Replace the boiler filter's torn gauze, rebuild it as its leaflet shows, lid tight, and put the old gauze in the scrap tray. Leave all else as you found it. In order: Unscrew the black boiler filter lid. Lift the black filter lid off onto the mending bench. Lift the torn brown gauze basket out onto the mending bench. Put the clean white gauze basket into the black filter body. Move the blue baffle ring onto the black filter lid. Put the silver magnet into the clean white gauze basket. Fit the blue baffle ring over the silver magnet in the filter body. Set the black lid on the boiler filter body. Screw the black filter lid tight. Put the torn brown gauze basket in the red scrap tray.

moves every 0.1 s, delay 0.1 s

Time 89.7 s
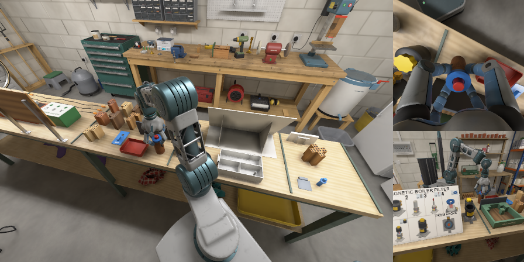C545 R447654384500600500417500555047t500467657i533500657m500533657r466500657e487557333

Rt500501500i501500500m500501500r499500500
Rt500498500i502500500m500502500r498500500
Rt500496500i504500500m500504500r496500500
Rt500490500i511500500m500510500r490500500
Rt500489500i511500500m500510500r490500500
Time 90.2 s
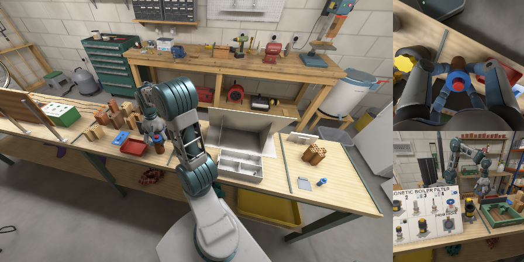C545 R447654384500600500417500555053t500464657i535500658m500536657r464500658e487557333

Rt500493500i508500500r493500500
Rm500503500
hold
hold
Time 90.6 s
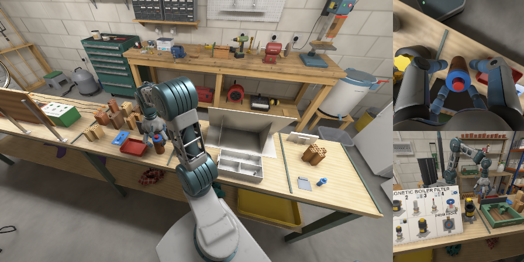C545 R447654384500600500417500555072t500455657i546500658m500545658r455500658e487557333

R501488500
R502467499
R514459495500503500500
R531471489500507500500
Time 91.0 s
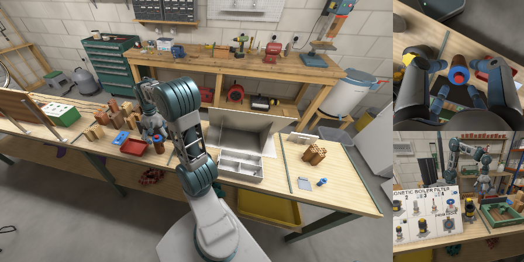C545 R448645384500600500417499556072t500455657i546500658m500545658r454500658e488556331

R546486484499510500500
R551495481499511500500
R552499481500511499500
R553500481500511499500
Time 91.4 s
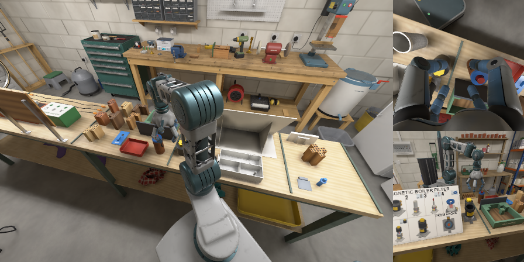C545 R466640377499600500426499567072t500455657i546500658m500545658r454500658e501553320

R553500481499511499500
R553500481499511500500
R552501481499511500500
R551501481499511499500
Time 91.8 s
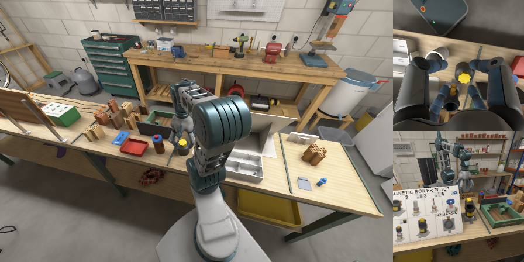C545 R489640370499600501437499578072t500455657i546500658m500545658r454500658e513554306

R539502485499508499500
R519501493
R505500499500501499500
hold
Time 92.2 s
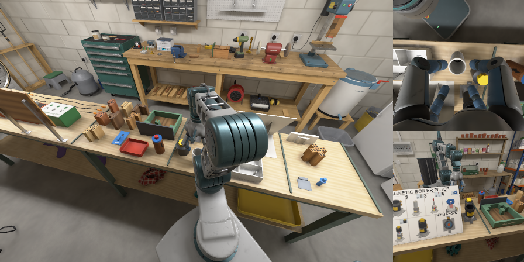C545 R502640365499600500445500583072t500455657i546500658m500545658r454500658e518556297

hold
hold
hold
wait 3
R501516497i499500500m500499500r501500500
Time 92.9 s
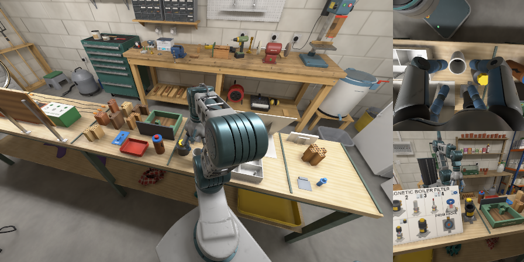C545 R502640365500600500445500583072t500455657i546500658m500545658r454500658e518556297

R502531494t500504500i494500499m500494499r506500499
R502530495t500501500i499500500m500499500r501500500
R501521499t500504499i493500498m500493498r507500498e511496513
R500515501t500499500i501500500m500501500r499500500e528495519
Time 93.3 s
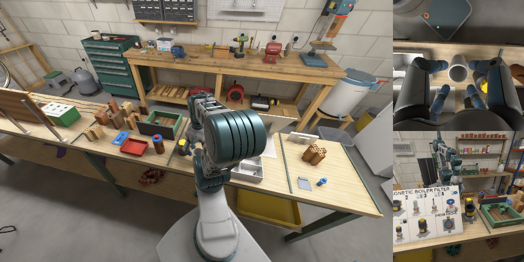C545 R502650363500600500445500583067t500457657i543500657m500542657r457500657e518556299

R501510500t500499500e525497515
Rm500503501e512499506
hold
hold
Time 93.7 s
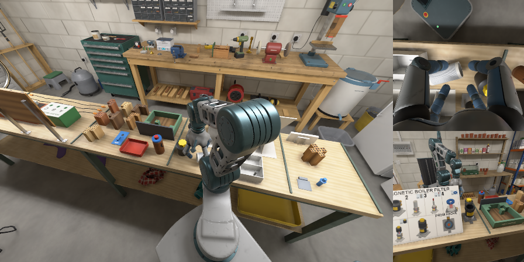C545 R502654363501600500445500583067t500456657i543500657m500543657r457500657e526554305

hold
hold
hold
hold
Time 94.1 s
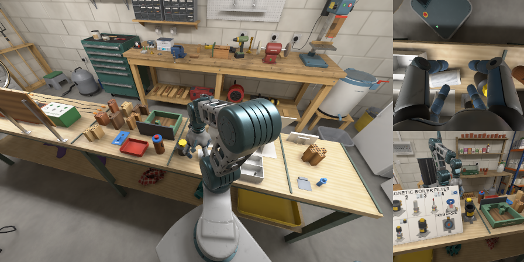C545 R502654363500600500445500583068t500456657i544500657m500543657r457500657e526554305

hold
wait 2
R502500502500508500500t500496500i504500500m500504500r496500500
R504500504500516500500t500485500i515500500m500515500r485500500
R506499506500519500500
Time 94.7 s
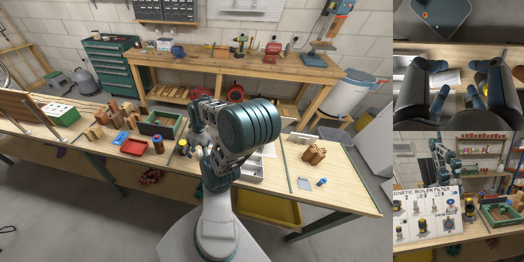C545 R503654364500600500448500586070t500455657i544500657m500544657r456500657e526554305

R506499506500519500500
R506500506500519500500t500497500
R506500506500519500500
R506499506500520500500
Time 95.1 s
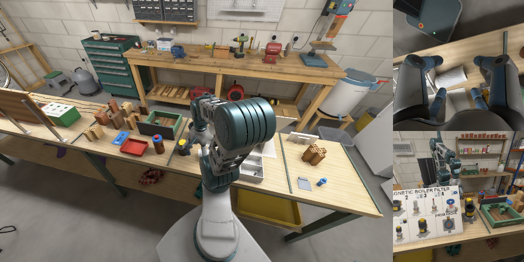C545 R505654366500600500474500597097t500442657i558500657m500558657r443500657e524554306

R506499506500520500500
R506500505500519500500
R506500506500519500500
R506499506500519500500
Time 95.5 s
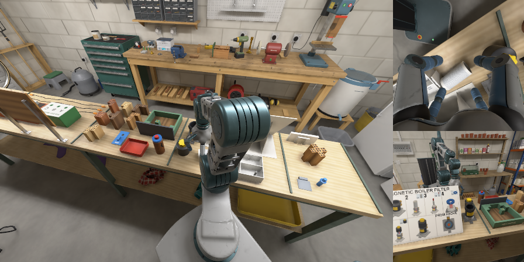C545 R508654368500600500503500600097t500441657i558500657m500558657r442500657e522554307

R506499506500519500500
R506500505500519500500
R506500505501519500500
R506500506501519499500
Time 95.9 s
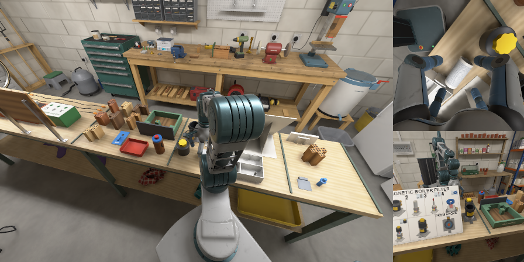C545 R510654371500600499531501595097t500441657i558500657m500558657r442500657e520553309

R506499506500519499500
R506499506500519500500
R506500505500519500500
R506500505500519500500
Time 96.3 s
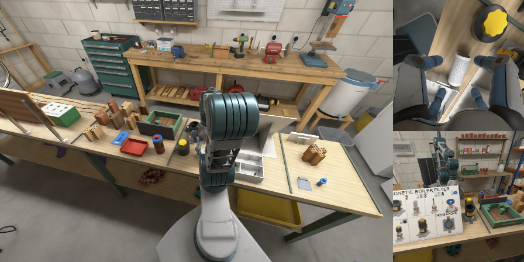C545 R513653373500600500556500583097t500441657i558500657m500558657r442500657e518553310

R505500505500518500500
R503500504500511500500
hold
hold
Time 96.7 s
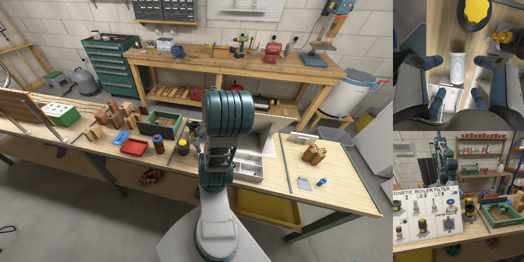C545 R515653375500600500574500567097t500441657i558500657m500558657r442500657e517553313

hold
R500500500500500500500
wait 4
R500501500
R500508500e502509499
R500516499e502518498
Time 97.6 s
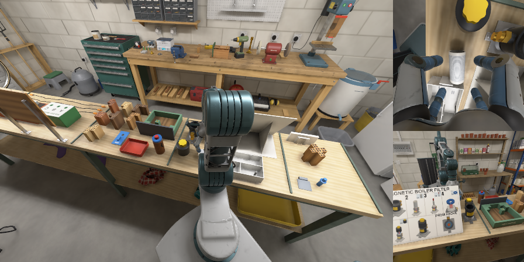C545 R515653376500600500574500567097t500441657i558500657m500558657r442500657e517553313

R500521499e501523498
R500520500e500522499
R500516500e500516500
Re500508500
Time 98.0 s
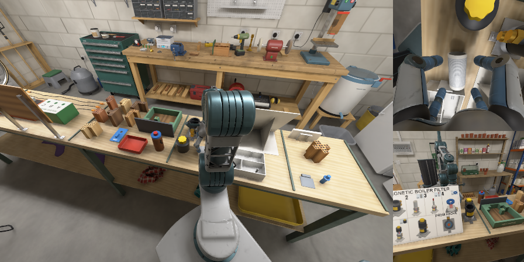C545 R515653375500600500574500567097t500441657i558500657m500558657r442500657e517553313

hold
hold
hold
R501501500t500501500i499500500m500499500r501500500
R500507499500501500500t500503500i496500500m500496500r504500500
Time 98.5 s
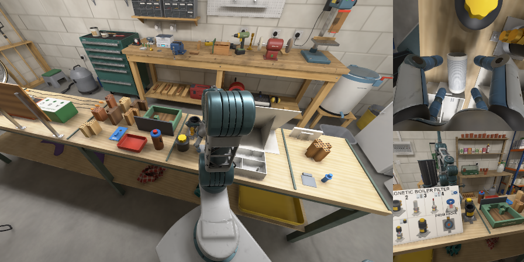C545 R515653375500600500574500567097t500441657i558500657m500558657r442500657e517553312

R500513498t500506499i490500499m500490499r510500499
R500515499t500502500i497500500m500497500r503500500
R500515499t500499500i502500500m500502500r498500500
R500515500
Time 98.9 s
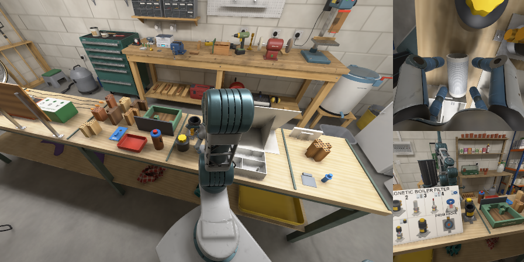C545 R515657375500600500575500566087t500446657i552500657m500552657r448500657e517553315

R500514500501500500500
R500508500
hold
R500500500
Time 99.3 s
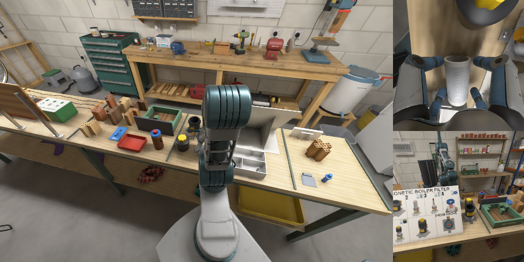C545 R515663375500600500575500566093t500444657i556500657m500556657r444500657e517553318

hold
hold
Rt500505500i495500500m500495500r505500500
hold
Rt500505500i495500500m500495500
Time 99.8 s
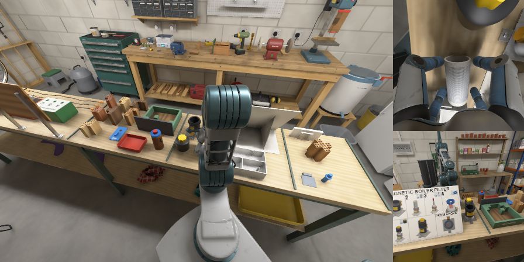C545 R515663375500600500575500566089t500446657i554500657m500554657r446500657e517553318

Rt500505500i495500500m500495500r505500500
Rt500505500i495500500m500495500r505500500
Rt500505500m500495500
Rt500501500m500497500
